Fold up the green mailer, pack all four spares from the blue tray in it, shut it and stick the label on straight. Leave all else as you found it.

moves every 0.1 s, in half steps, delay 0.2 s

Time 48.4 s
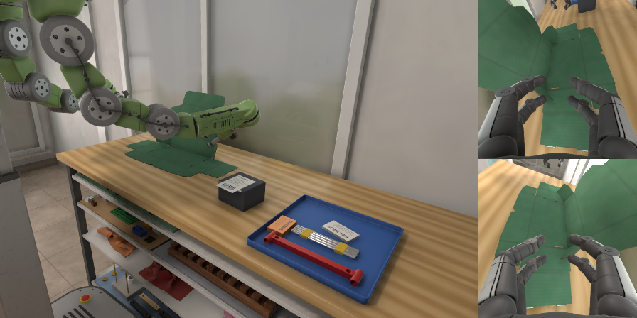C522 R470594548444555562554468578035t519475647i518526647m482525647r482475646e438559471 L380594612577555468445533423035t518525646i518474646m482474647r482525646e319562555

R490508487509470477500 L493508487524530501500
R490508487509470477500 L493508487525530500500
R489506486507470476500 L492508486525528500500
R487506487507472476500 L490508487525528500500
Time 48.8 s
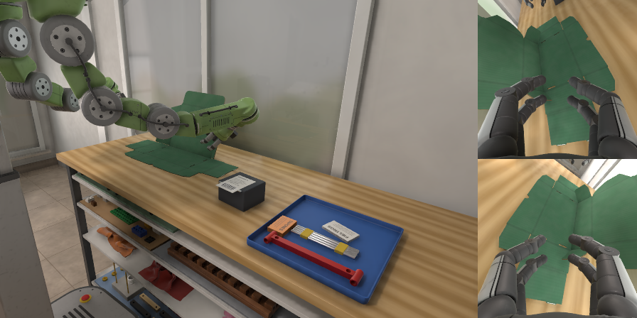C522 R468597545442563552526454585035t519475647i518526647m482525647r482475646e438559473 L378597609568562462429546448035t518525646i518474646m482474647r482525646e321561556

R487506487510472476500 L490506487525530500500
R489508486510470476500 L492506486525530500500
R489508486509470477500 L493506484525530500500
R489508486509472477500 L492506486524530501500
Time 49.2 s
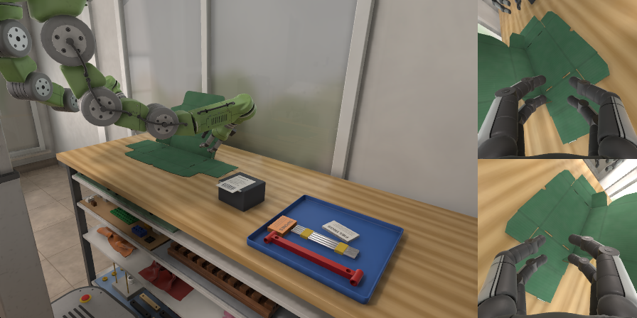C522 R466599543443569545503447585035t519475647i518526647m482525647r482475646e436560473 L376599607561568461421554470035t518525646i518474646m482474647r482525646e322561556

R489508486507472476500 L492508486525530503500
R487508484507470476500 L492506486527530501500
R487506487509470477500 L493508484525530500500
R487506487509470477500e493508501 L492508486525530500500e504500484
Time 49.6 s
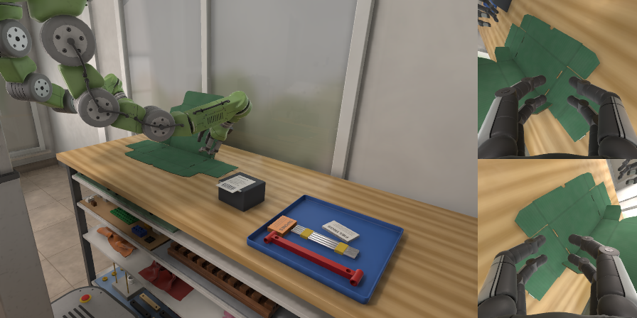C522 R464601540447576537476444580035t519475647i518526647m482525647r482475646e433562473 L375601604552576461417556498035t518525646i518474646m482474647r482525646e323563554

R487506487510470476500 L492508486525530500500
R487508484510472476500 L490508484525530500500
R483516483509472477500 L492512480524530501500
R479520482507472476500 L490520476523528500500
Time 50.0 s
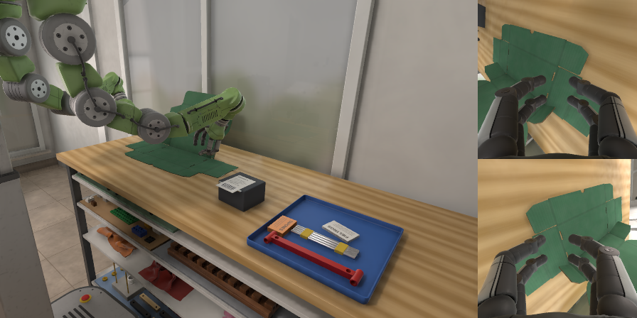C522 R462603537454583531449446567035t519475647i518526647m482525647r482475646e429564472 L373603602545583466420554527035t518525646i518474646m482474647r482525646e324564549

R463544472506480483500e456530473 L486546458517520500500
R452564466503490492500e448538465 L483566443510510501500
R463548474 L487546456504504501500
R486516489 L494516483501502499500
